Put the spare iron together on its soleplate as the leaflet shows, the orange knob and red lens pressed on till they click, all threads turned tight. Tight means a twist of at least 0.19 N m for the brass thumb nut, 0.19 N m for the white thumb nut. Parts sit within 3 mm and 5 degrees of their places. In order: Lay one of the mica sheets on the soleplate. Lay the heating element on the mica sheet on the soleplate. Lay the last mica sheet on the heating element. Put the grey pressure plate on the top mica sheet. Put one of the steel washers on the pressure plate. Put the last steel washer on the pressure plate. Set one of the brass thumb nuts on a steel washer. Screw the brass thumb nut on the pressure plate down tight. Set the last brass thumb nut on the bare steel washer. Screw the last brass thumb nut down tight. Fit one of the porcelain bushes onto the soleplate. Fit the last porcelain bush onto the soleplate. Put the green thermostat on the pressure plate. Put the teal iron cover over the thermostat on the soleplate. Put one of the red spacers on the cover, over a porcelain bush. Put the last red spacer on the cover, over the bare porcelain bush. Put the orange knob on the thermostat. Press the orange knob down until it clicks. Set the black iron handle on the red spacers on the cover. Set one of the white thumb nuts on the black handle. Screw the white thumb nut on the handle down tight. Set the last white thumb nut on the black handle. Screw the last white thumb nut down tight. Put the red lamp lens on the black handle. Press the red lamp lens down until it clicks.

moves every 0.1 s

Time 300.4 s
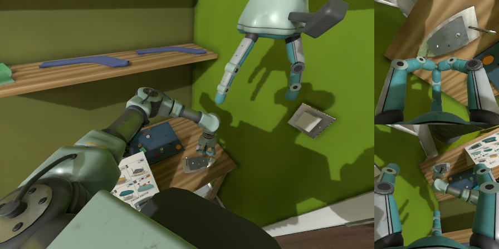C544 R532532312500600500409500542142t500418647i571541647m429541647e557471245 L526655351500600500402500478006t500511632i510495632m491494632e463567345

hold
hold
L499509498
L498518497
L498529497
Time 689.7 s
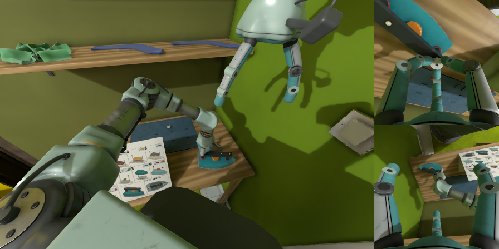C544 R532533312500600500409500542142t500418647i571541647m429541647e558471246 L523651350500600500462500408020t500518646i515491645m485491646e462559346

L500500499500559500500
L500500499500567500500
L500500499500569500500
L500500499500570500500
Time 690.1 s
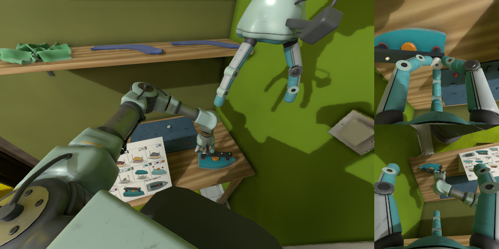C544 R532533312500600500409500542142t500418647i571541647m429541647e558471246 L523651349500600500409500458020t500518646i515491645m485491646e459563345

L500500499501570500500
L500500499501570499500
L500500499500570500500
L500500499500570500500
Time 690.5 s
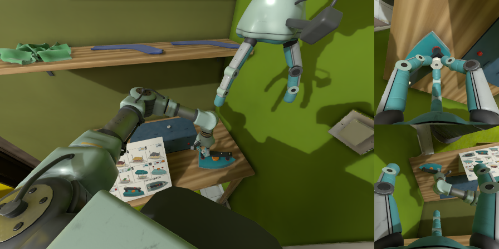C544 R532533312500600500409500542142t500418647i571541647m429541647e558471246 L523651350500600500408500539020t500518645i515491645m485491646e457568345

L500500499500570500500
L500500499500569500500
L500500499500569500500i491507495m509506495
L500500499500569500500
